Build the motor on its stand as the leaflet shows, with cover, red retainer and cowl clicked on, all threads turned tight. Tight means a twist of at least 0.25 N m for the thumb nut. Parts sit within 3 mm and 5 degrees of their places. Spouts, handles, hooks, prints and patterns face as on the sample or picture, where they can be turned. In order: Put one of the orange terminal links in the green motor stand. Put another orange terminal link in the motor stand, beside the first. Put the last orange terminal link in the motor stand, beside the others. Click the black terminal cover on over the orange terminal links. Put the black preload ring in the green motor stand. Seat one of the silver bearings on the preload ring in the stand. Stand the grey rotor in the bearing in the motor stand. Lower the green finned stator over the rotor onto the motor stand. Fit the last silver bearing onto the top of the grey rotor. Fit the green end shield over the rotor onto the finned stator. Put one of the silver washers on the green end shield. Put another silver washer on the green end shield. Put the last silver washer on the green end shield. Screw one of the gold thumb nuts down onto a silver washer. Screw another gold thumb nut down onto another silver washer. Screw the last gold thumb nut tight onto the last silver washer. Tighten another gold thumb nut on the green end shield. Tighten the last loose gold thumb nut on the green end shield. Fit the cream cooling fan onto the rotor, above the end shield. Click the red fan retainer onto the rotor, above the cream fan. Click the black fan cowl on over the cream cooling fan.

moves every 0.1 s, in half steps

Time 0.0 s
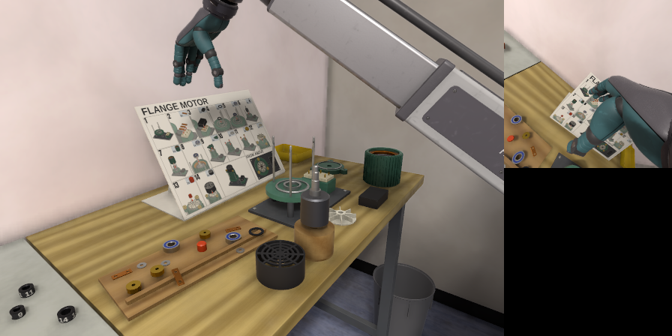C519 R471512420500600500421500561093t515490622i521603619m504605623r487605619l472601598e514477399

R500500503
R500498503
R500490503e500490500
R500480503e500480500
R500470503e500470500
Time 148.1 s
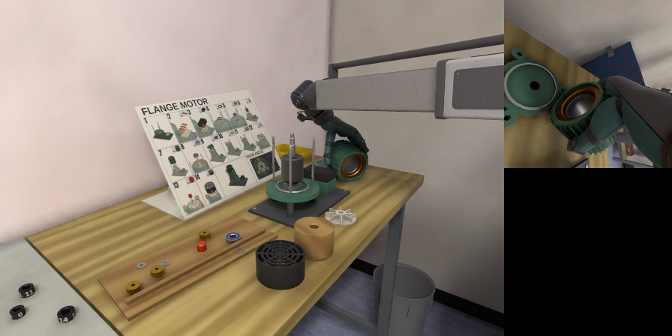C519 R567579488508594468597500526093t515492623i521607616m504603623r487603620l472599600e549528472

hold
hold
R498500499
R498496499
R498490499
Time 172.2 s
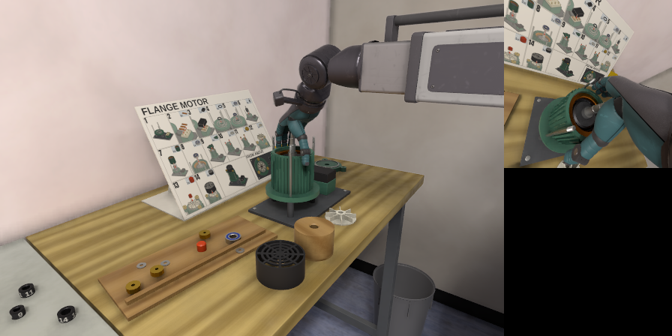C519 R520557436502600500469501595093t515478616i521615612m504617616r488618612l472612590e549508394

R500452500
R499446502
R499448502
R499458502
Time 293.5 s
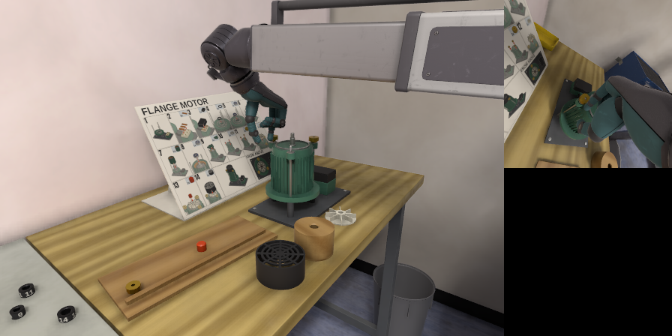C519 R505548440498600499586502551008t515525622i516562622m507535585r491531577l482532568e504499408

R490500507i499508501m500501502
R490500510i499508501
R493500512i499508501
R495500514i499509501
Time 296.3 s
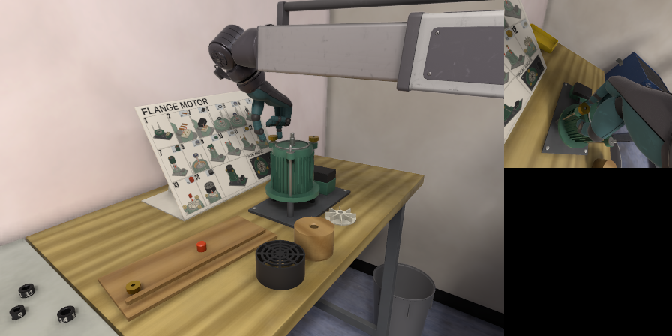C519 R509548444498600499586502551014t515525622i515573623m507536586r491531578l482532570e507499411

R498500486i501486498
R495500486i502486498
R492500487i502486498
R490500487
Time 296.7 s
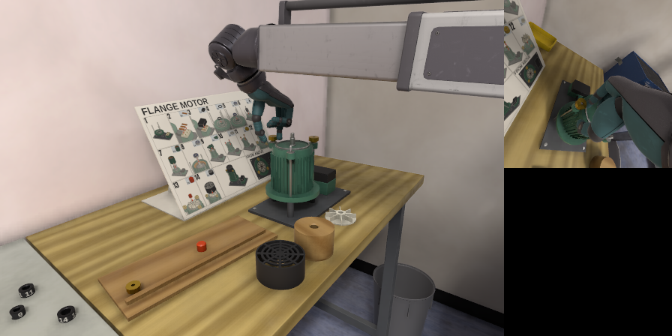C519 R509548441498600499586502551012t515525622i515569623m507536586r491531578l482532570e507499409

R487500490
R485500496
R486500499i501496499
R487500500i499506501
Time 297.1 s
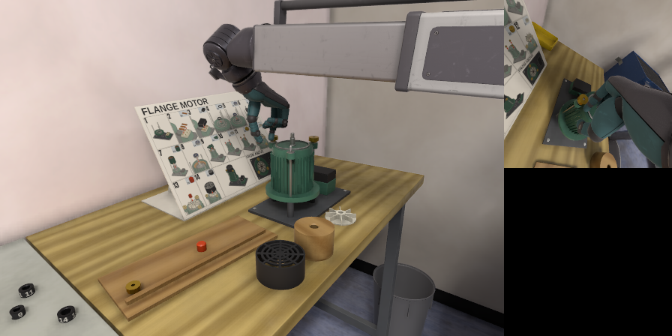C519 R506548439498600499586502551007t515525622i516559621m507536586r491531578l482532570e505499408

R489500502i499510502
R489500504i499509501
R490502507i499507501
R490502513i500506500
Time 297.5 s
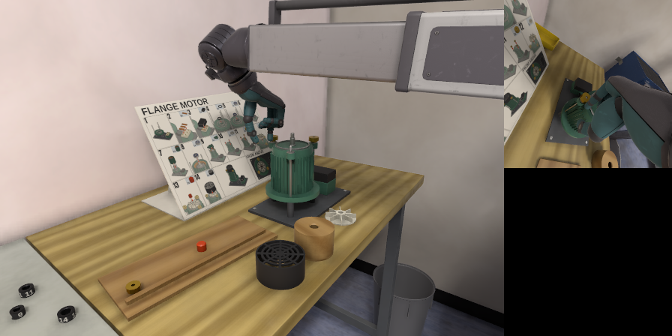C519 R504548439498600499586502551011t515525622i515566623m507536586r491531578l482532570e503499408

R492500514i500506500
R494500515i500507500
R496502515i500508500
R498502516i500509500
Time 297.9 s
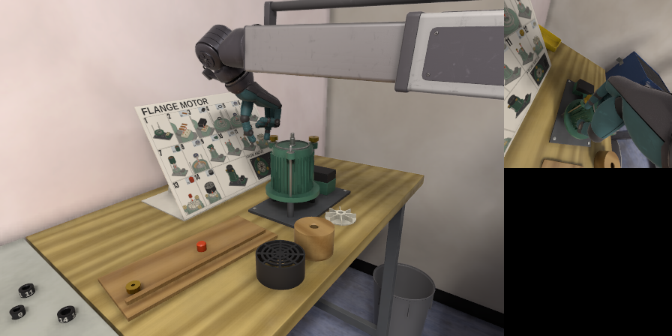C519 R502548442498600499586502551011t515525622i516566622m507536586r491531578l482532570e501499410

R500500517i499510501
R502500517i499511501
R505500516
R508500516i499513501
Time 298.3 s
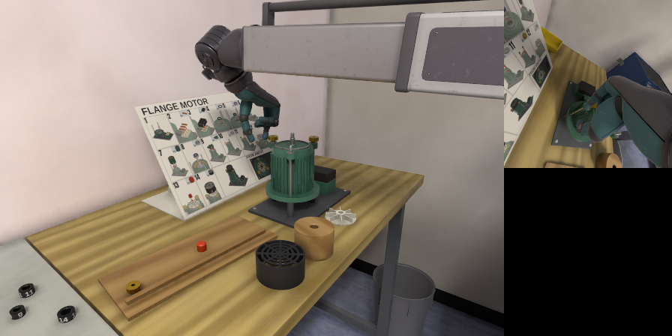C519 R501548444498600499586502552010t515525622i516565622m507536586r491531578l482532570e501499412

R511500516
R513500512i498515501
R515500506
R518500503i498512500
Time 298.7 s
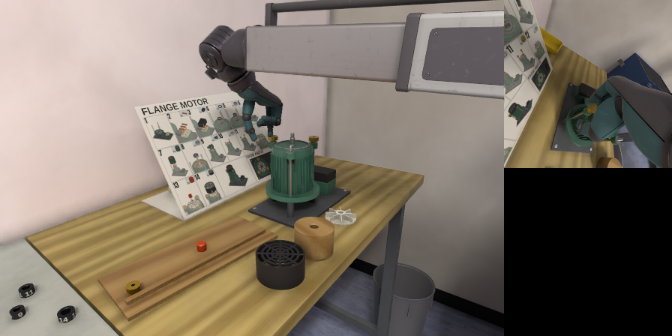C519 R503548446498600499586502552015t515525622i516575623m507536586r491531578l482532570e502499414

R516500499i498507499
R514500498i498502500
R511500496i500494500
R509500494i501491500
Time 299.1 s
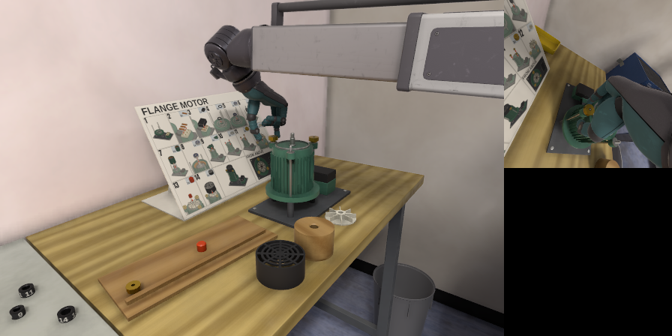C519 R506548446498600499586502552017t515525622i514578623m507536586r491531578l482532570e505499414

R509500492i501491500
R509500492i501490500
R506500489i500490499
R504500488i500490499
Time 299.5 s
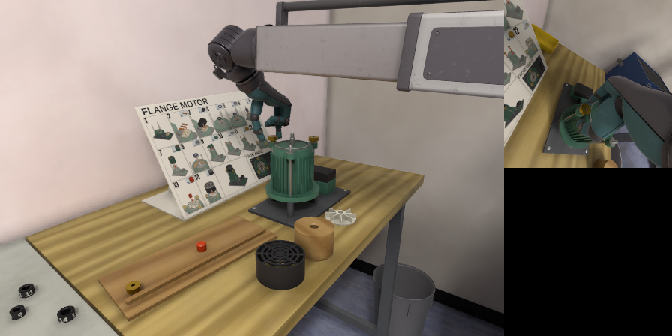C519 R508548444498600499586502552015t515525622i515575623m507536586r491531578l482532570e507499412

R502500487i500489499
R500500487i501489499
R497500488i501489499
R495500486
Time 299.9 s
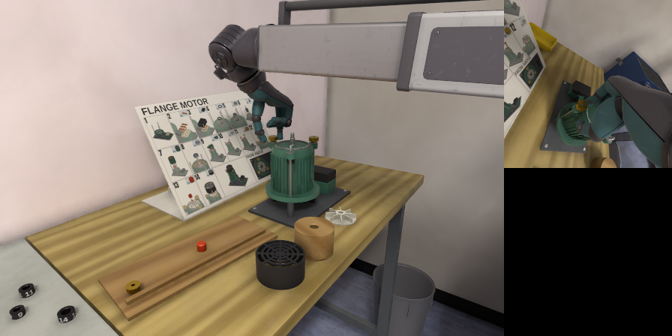C519 R509548442498600499586502551014t515525622i514572623m507536586r491531578l482532570e507499410

R491500488i502489499
R489500492
R486502495
R485502496
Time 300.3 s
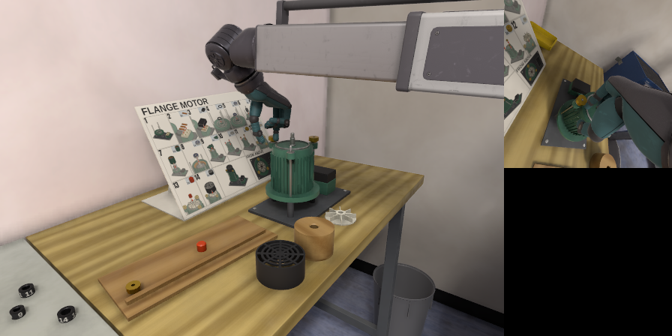C519 R507548439498600499586502551010t515525622i515565623m507536586r491531578l482532570e506499408

R484500501
R486500505i500499500
R488500506i499506501
R491502506i499508501
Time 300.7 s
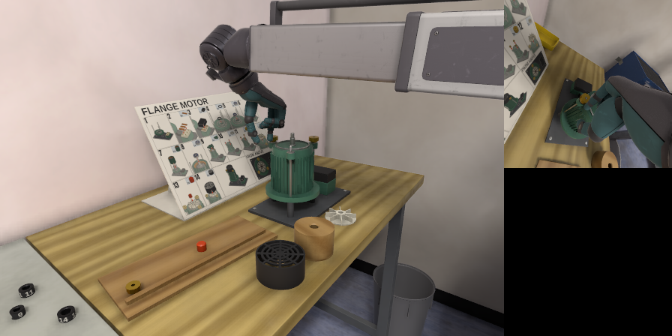C519 R504548440498600499586502551010t515525622i515564622m507536586r491531578l482532570e504499408

R491500508i499508501
R490500513i500508500
R494502515i500508500
R495502516i500509500
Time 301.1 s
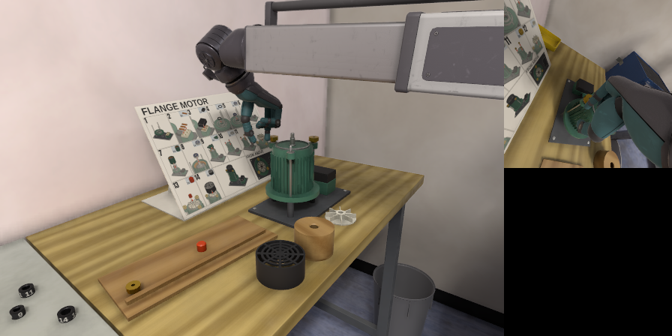C519 R502548441498600499586502551010t515526622i516565623m507536586r491531578l482532570e502499409

R498500516i499510500
R501500516i499510500
R502500517i499511501
R505500516i499512501
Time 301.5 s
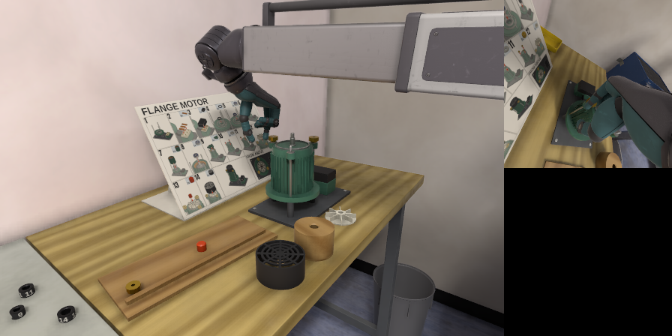C519 R501548443498600499586502551010t515525622i516565622m507536586r491531578l482532570e501499412

R508500516i499513501
R511500516i499515501
R513500512i498516501
R514500508i498515501
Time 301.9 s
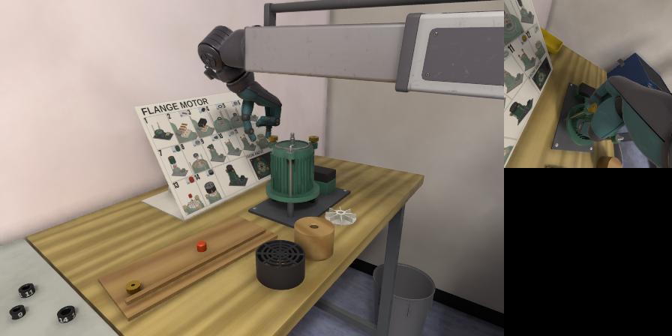C519 R503548446498600499586502552014t515525622i516572623m507536586r491531578l482532570e502499414

R516502502i497512500
R516500499i498506500
R514500498i499499500
R511500496i501491500
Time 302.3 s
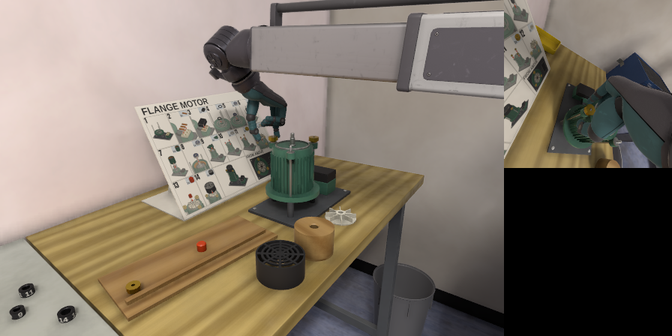C519 R506548446498600499586502552018t515525622i514580623m507536586r491531578l482532570e504499414

R509500494i501490500
R508500493i501491500
R506500492i500491499
R503500492i500491499
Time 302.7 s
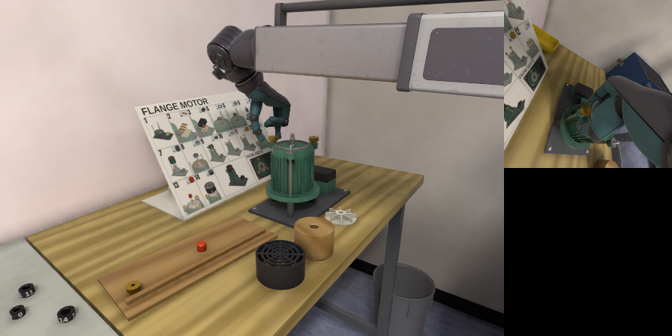C519 R507548445498600499586502552016t515525622i515575623m507536586r491531578l482532570e506499413

R501500496i500490499
Ri501489499
Ri501489499
Ri501488499
R498500493i501487499
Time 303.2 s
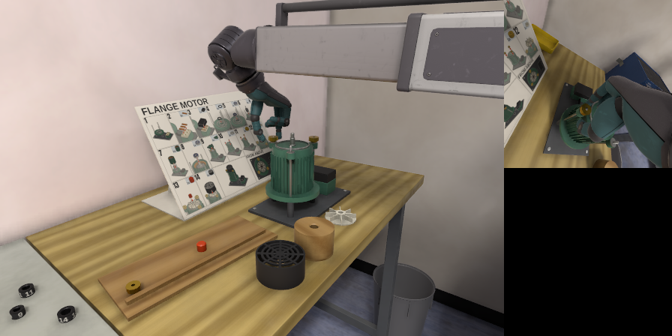C519 R508548445498600499586502551015t515525622i515574623m507536586r491531578l482532570e506499412

R500500490i501487499
R501498486i501486498
R498500486i501486498
R495500486i501486498
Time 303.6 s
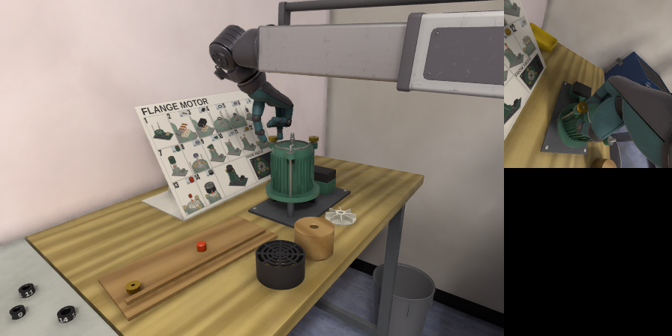C519 R509548443498600499586502551014t515525622i514572623m507536586r491531578l482532570e507499410

R492500487i502486498
R491500488
R487500490
R485500494
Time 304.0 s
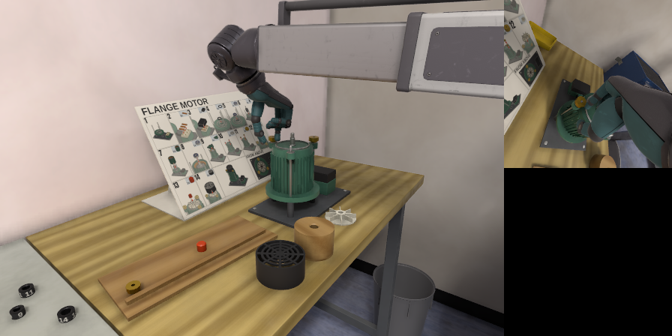C519 R508548440498600499586502551010t515525622i516564622m507536586r491531578l482532570e507499408

R485500496i501495499
R487500500i499504501
R488500503i499510501
R489500504i499509501
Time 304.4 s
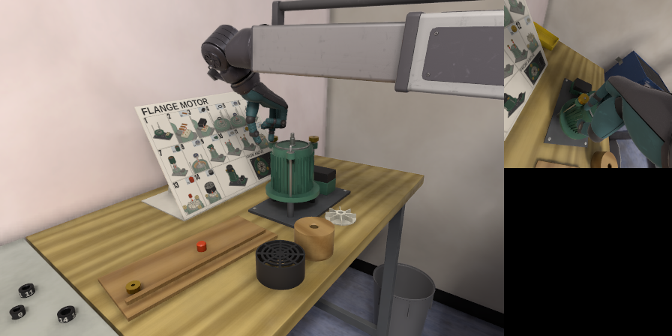C519 R505548439498600499586502551010t515525622i516564622m507536586r491531578l482532570e504499408

R491502506i500506501
R492502511i500505501
R490502513i500505501
R492502517i500507500
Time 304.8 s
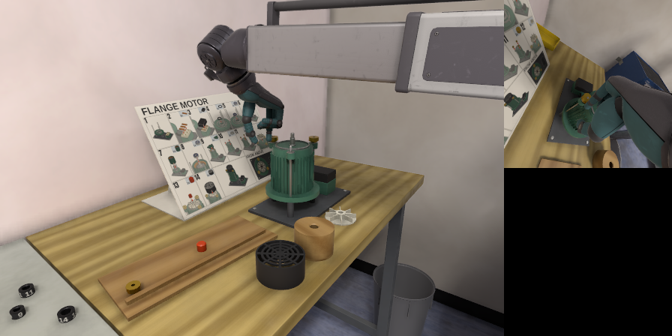C519 R503548440498600499586502551011t515525622i515566623m507536586r491531578l482532570e502499409

R495500516
R498500516i500508500
R501500516i499509500
R502500517i499510500
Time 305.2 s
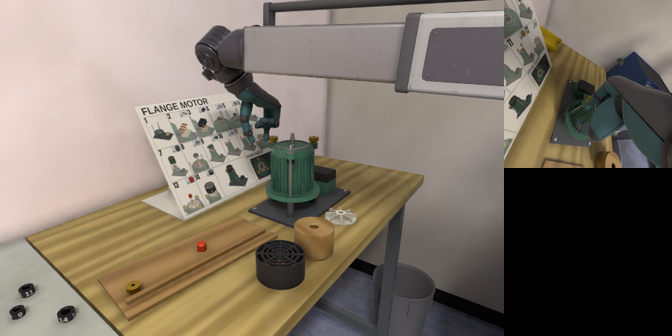C519 R502548442498600499586502551011t515525622i515565623m507536586r491531578l482532570e501499411

R502500517
R505500516i499512501
R509500514i499513501
R512500511i499514501
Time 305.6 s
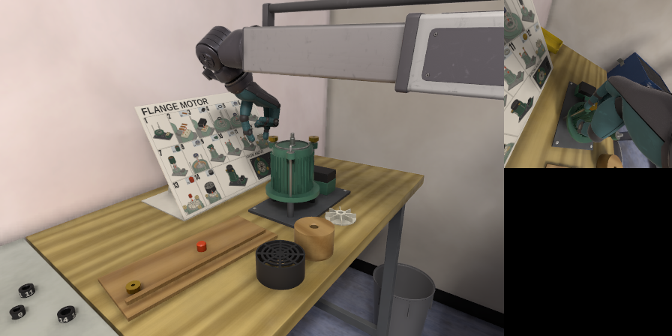C519 R502548445498600499586502552011t515525622i516566622m507536586r491531578l482532570e501499413

R510500507i498514501
hold
R506500499i498509500
hold
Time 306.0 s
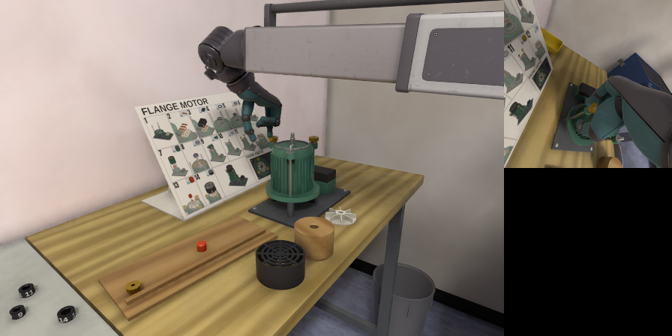C519 R503548446498600499586502552015t515525622i516575623m507536586r491531578l482532570e502499414

Ri498504500
Ri498502500
R503498500i498500500
R501492498i498499500
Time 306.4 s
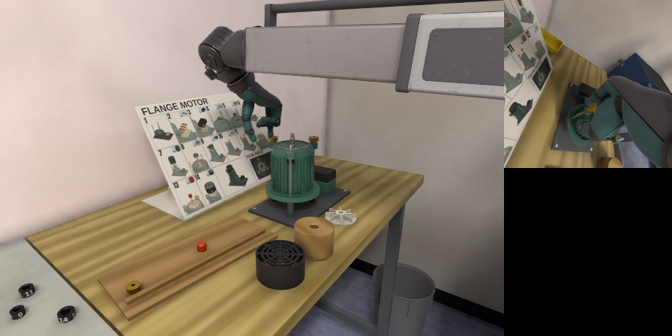C519 R503548446498600499585502552016t515525622i515576623m507536586r491531578l482532570e502499414

R490490493i498498500
R472492481i498496500
R450498467498500499500t500498501i498497500
R428510456498498499500t500498500i499495499
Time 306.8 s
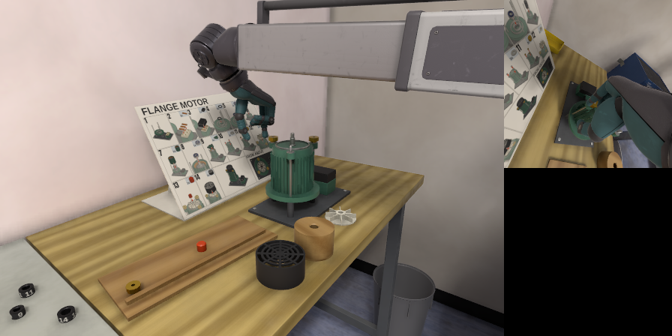C519 R497547443498600499585502552016t515525622i514574623m507536586r491531578l482532570e497498411

R417520450t500498500i500498500
R415526446500498500500i501499500
R423528439
R433528429500498500500
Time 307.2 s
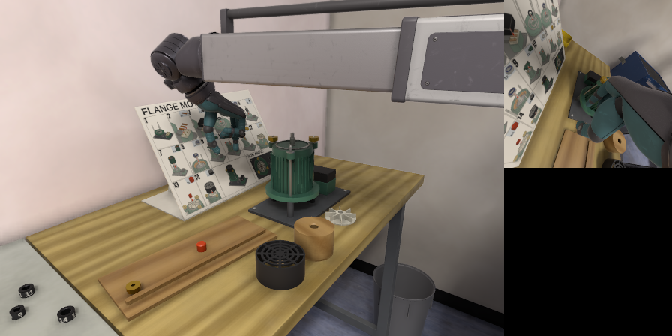C519 R480552431499600499585501553016t515523622i515572623m507536586r491531578l482532570e481502401

R445528421500496500500
R452528411
R456526409500498500500
R458526410500498500500
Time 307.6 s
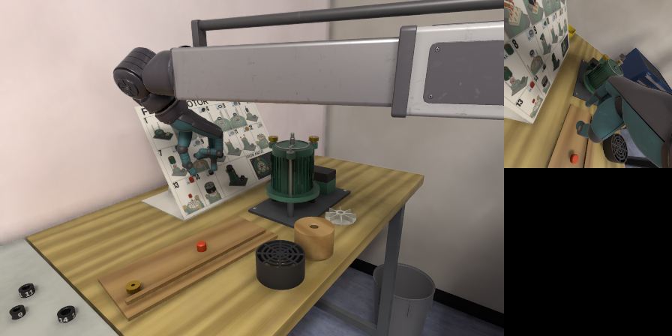C519 R469558412500600500584501555016t515523622i515572623m507536586r491531578l482532570e471508385

R458528410
R456530409497496500500
R456528409
R456528409498498499500
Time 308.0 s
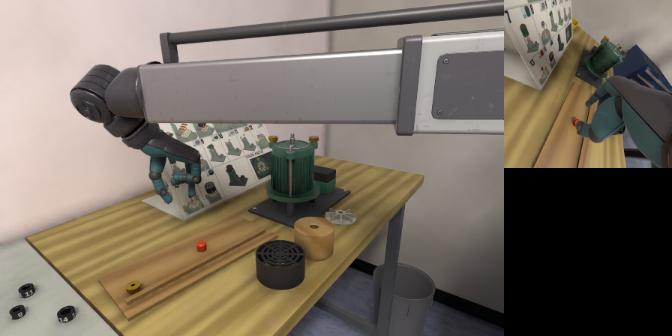C519 R460564393500600499582501557016t515523622i515572623m507536586r491531578l482532570e464513367

R458528410500498500500
R458528410500496500500
R459526411
R460526417
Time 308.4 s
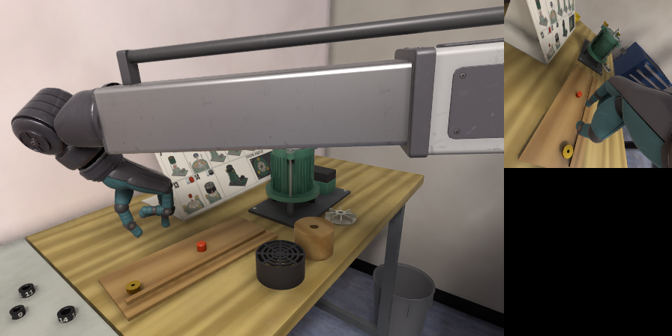C519 R452569376500600500581500558016t515523622i515572623m507536586r491531578l482532570e455519350

R466522429498498499500
R476516452
R486510472
R494504488499500502500
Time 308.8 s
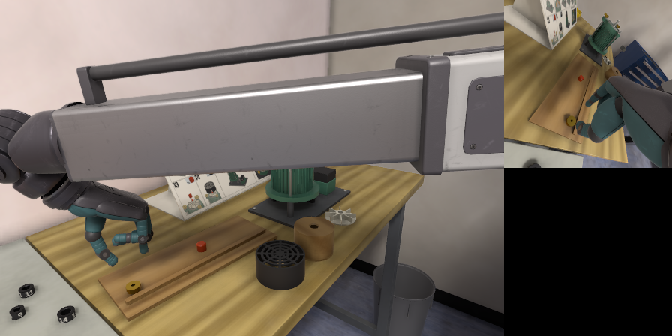C519 R445574362501600500581499559016t515523622i515572623m507536586r491531578l482532570e450522340

hold
hold
hold
R500516503
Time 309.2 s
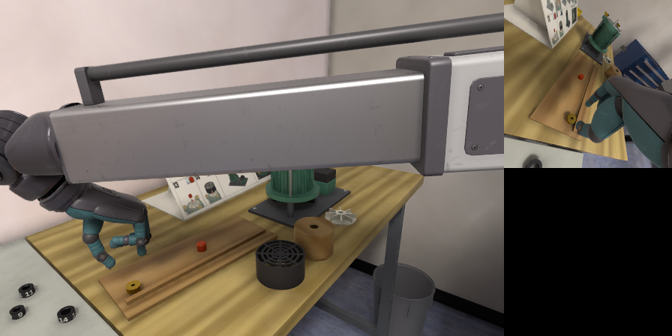C519 R445574361500600500581500559016t515523622i515572623m507536586r491531578l482532570e450522339

R500538503
R500558503
R500566503500498500500
R500550503
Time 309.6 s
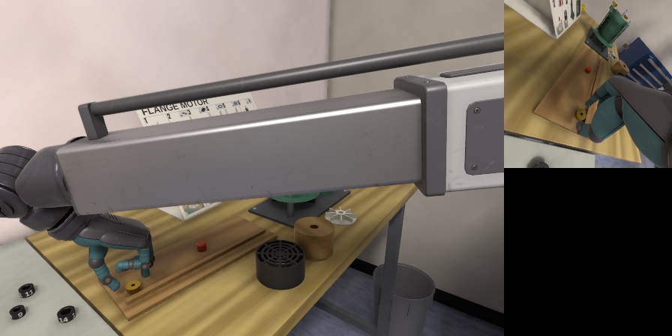C519 R445585361500600500580500559016t515523622i515572623m507536586r491531578l482532570e450531340

R502530501
R502512501
hold
hold
Rt500501500i500497500
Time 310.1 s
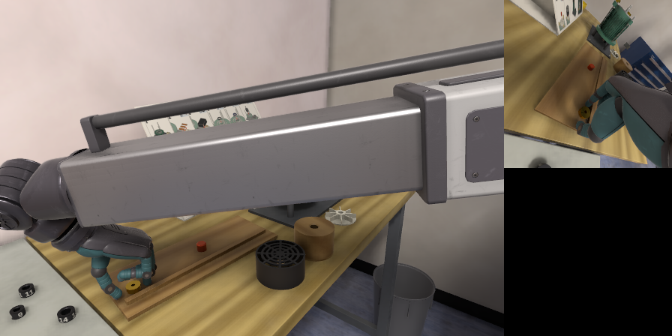C519 R445589361500600500580500560016t515523622i515572623m507536586r491531578l482532570e450535339

Rt500504500i500494499
Ri500493499
Rt500504500
Rt500504500i500500501
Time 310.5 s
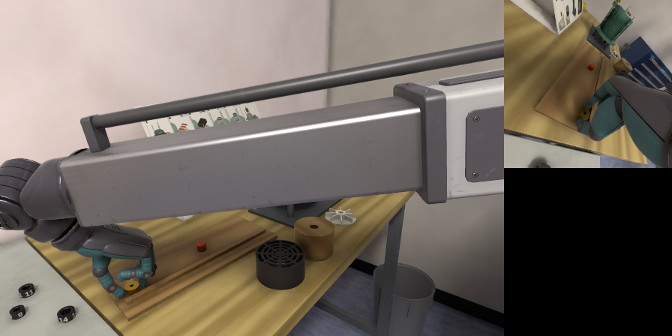C519 R445589361500600500580500560009t515527622i515565622m507536586r491531578l482532570e450535339

Rt500504500
Rt500504500i500499500
Rt500504500i501496499
Rt499500500i499500500
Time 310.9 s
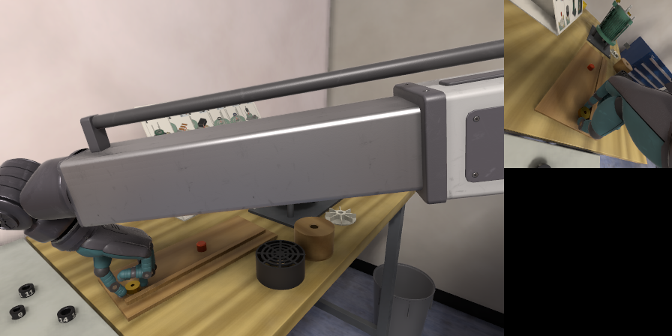C519 R445589361500600500580500560006t515530622i515566623m507536586r491531578l482532570e450535339

Rt500505498i500496499r500500499
Rt501509497i501491499m500498496r500499496l501500497
Rt502512496i502488498l502499496
Ri502488498m500498496r500499496
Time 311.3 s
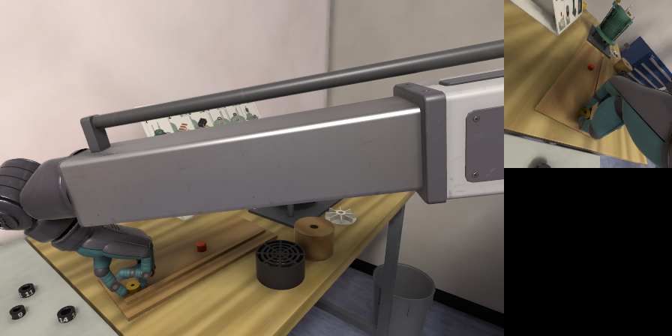C519 R445589361500600500580500560004t515531622i516565623m507534583r491530575l483531566e450535339

Rt502512496i502488497m500498496r500499496l502500496
Rt501513496m500498496r500499496l501500496
Rm500499496r500499496l501499496
Rm500499496r500499496l500499496
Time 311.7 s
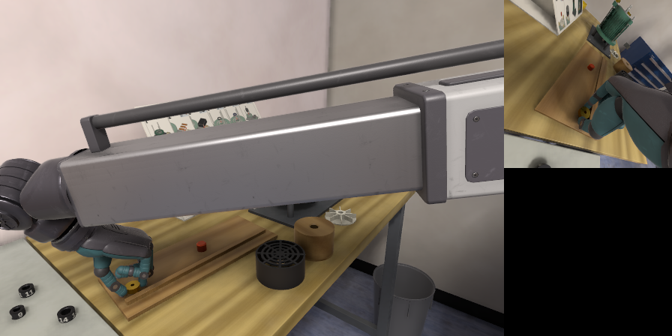C519 R445589361500600500580500560002t515531622i516565622m507533578r491529571l484530561e450535339

R500498503m500499496r500499496
R502492504m500499496r500499496l500500498
R508482509499498502500m500499496r500500496l501501498
R523466520499492502500
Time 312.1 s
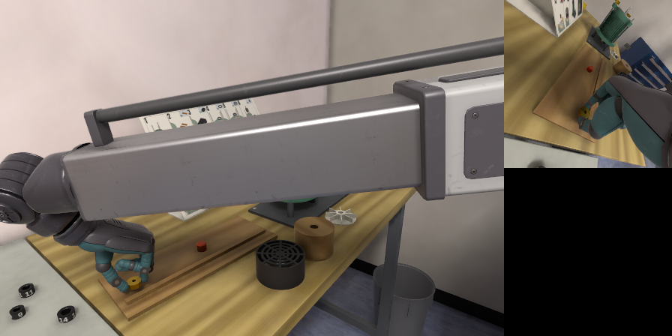C519 R446586362500600499580501561002t515531622i516565622m507531573r492528567l484531558e451534340

R540450533500486500500t502512496m500500497r500500497
R558440549500482500500
R571438559500478500500m500501498r500500497
R574436561502476501500
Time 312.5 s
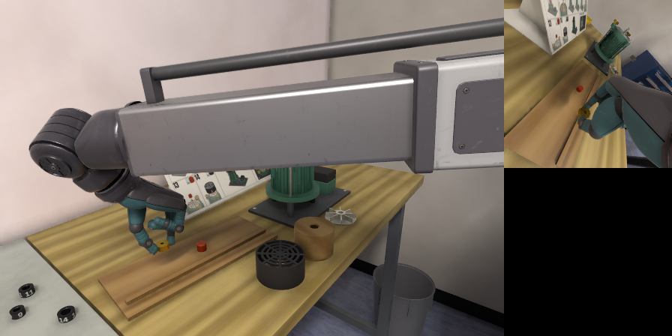C519 R459574372500600499570501571002t515531622i516565622m507532571r492528566l484531557e465523346

R576436562503476500500
R575434564501476498500
R575436564500476500500
R576438562500476500500
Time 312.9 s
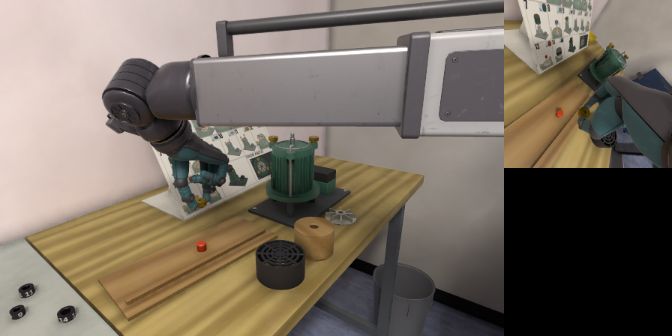C519 R474560386499600499556501583002t515531622i516565622m507532570r492528565l484531557e484511354

R577444563500476500500
R579452567503476500500
R583460570503476500500
R584468571500476500500
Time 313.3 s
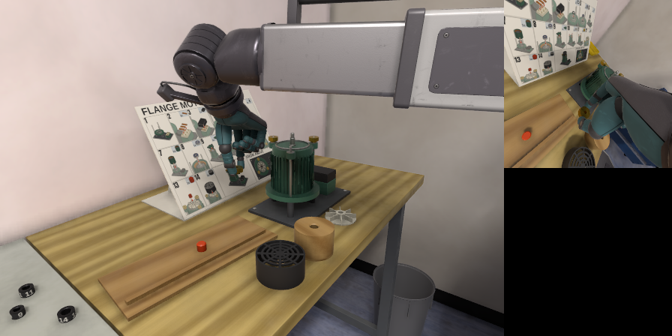C519 R492550400500600500540500591002t515531622i516565622m507532570r492528565l484531557e505502362

R586472572500476500500
R587472574502476501500
R586474572502476501500
R579476567501476498500
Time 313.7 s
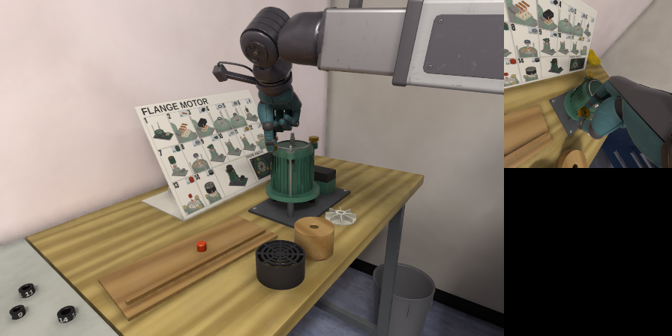C519 R510545415499600499523501597002t516531622i516565622m507532570r492528565l484531557e526497373

R571482559501480498500
R550490543502486501500
R528498526502492501500
R512502511
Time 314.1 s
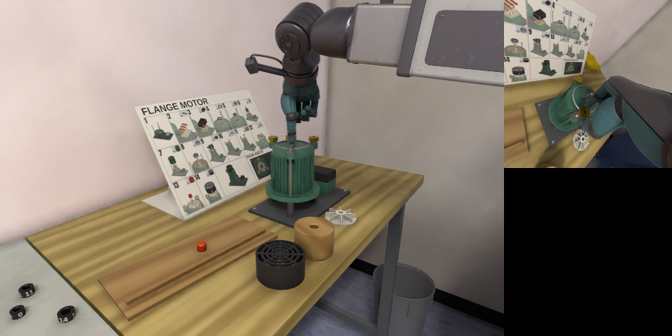C519 R519543422499600500514500599002t516531622i516565622m507532570r492528565l484531557e539496380

R502502504501500498500
hold
hold
hold
R497502500500500497500
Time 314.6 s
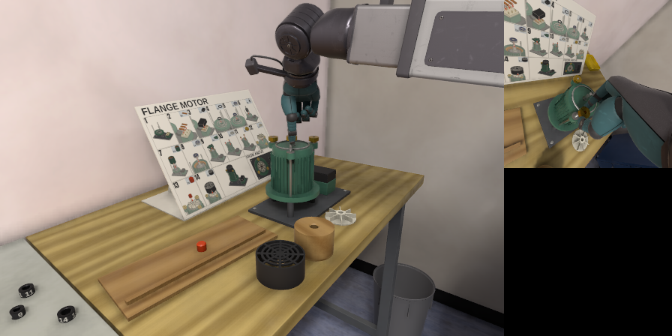C519 R519543422500600500514500599002t516531622i516565622m507532570r492528565l484531557e539496380

R496504502
R496508502500500497500
R499510502
R499510502
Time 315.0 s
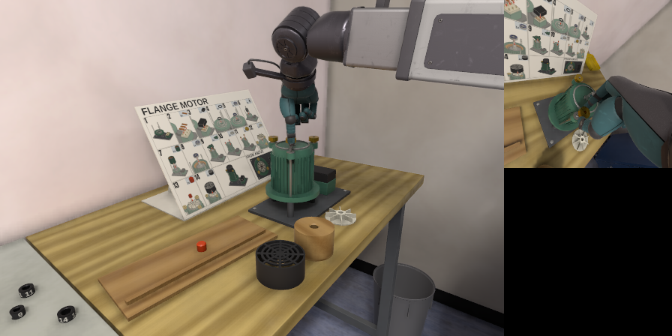C519 R518544422502600500514500599002t516531622i516565622m507532570r492528565l484531557e538497380

R499510502
R499510502
R500510503
R500508503
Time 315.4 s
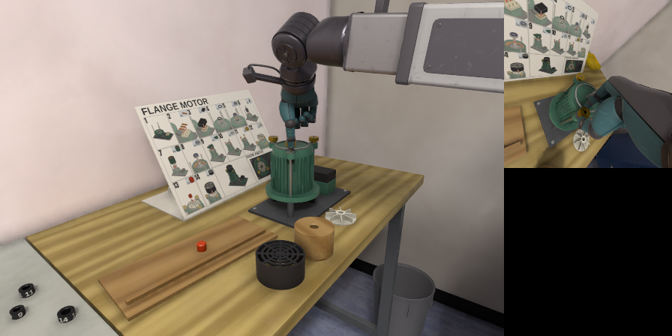C519 R518546423502600500514500599002t516531622i516565622m507532570r492528565l484531557e538499380

R500508500
R500508500
R500508503
R500506503
